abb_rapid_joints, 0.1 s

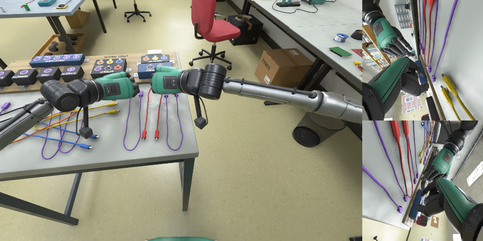R joints 84 35 -87 103 37 -28 -22, 598 56 60, 82 11 -56, -10 99 5, 13, tips 15 27 124, 15 66 125, 6 44 75, -10 40 66, -22 39 60. L joints 37 55 -35 112 58 -33 -63, 602 181 37, 83 8 -56, -12 99 -4, 12, tips 15 -27 124, 15 -66 125, 6 -44 75, -10 -40 66, -21 -39 60. Torso joints 198. Base. Head 0 40. Camera 162 0 400, 64 0 -77, 0 -100 0
T_ROB_R: MoveAbsJ [84.4,34.6,-87.2,102.7,36.8,-28.4,-21.7], vmax, fine, tool0;
T_ROB_R: g_MoveTo 13.1;
T_ROB_R: Set_thumb [14.7,26.9,124.4];
T_ROB_R: Set_index [15.4,66.5,125.5];
T_ROB_R: Set_middle [6.1,43.6,74.6];
T_ROB_R: Set_ring [-9.8,40.1,66.1];
T_ROB_R: Set_little [-21.5,38.8,59.6];
T_ROB_L: MoveAbsJ [36.8,55.4,-34.5,112.2,57.5,-33.4,-63.3], vmax, fine, tool0;
T_ROB_L: g_MoveTo 12.5;
T_ROB_L: Set_thumb [14.8,-27.4,124.2];
T_ROB_L: Set_index [15.1,-66.0,125.3];
T_ROB_L: Set_middle [6.3,-43.7,74.5];
T_ROB_L: Set_ring [-9.8,-40.1,66.1];
T_ROB_L: Set_little [-21.5,-39.1,59.6];
Set_torso [198.4];
Set_base [0.0,0.0,0.0];
Set_head [0.0,39.9];

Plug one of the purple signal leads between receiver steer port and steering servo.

T_ROB_R: g_MoveTo 12.9;
T_ROB_R: Set_thumb [14.7,26.8,124.4];
T_ROB_R: Set_index [15.3,66.5,125.5];
T_ROB_R: Set_middle [6.1,43.5,74.6];
T_ROB_R: Set_ring [-9.9,40.1,66.2];
T_ROB_R: Set_little [-21.1,38.8,58.9];
T_ROB_L: MoveAbsJ [36.7,55.3,-34.6,112.0,57.6,-33.1,-63.6], vmax, fine, tool0;
T_ROB_L: Set_thumb [14.8,-28.4,124.2];
T_ROB_L: Set_index [14.6,-66.1,125.4];
T_ROB_L: Set_middle [6.3,-43.6,74.5];
T_ROB_L: Set_ring [-9.9,-40.1,66.2];
T_ROB_L: Set_little [-21.3,-39.1,59.7];
Set_head [0.2,39.8];
